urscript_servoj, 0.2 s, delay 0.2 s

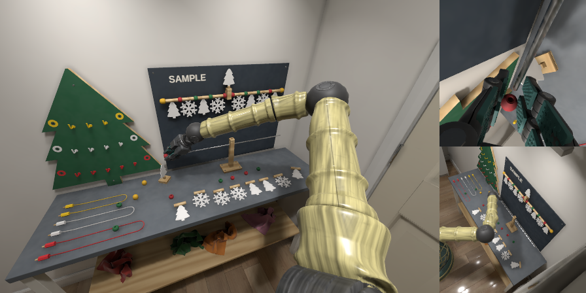R joints 133 58 34 109 -94 -24 -27, 831 -342 172, 65 31 -69, -76 31 -57, 23. Torso joints 560. Base. Head -41 31. Camera 118 -61 652, 65 -56 -51, -65 -76 0
servoj([2.3292, 1.0169, 0.5925, 1.9018, -1.6412, -0.4117, -0.4628])
rq_move(204)
set_torso([0.560])
set_base([0.000, 0.000, 0.0000])
set_head([-0.7128, 0.5342])

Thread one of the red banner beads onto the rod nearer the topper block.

servoj([2.3381, 1.0305, 0.5850, 1.9047, -1.6303, -0.4169, -0.4841])
rq_move(212)
set_base([0.000, 0.000, 0.0007])
set_head([-0.7112, 0.5343])
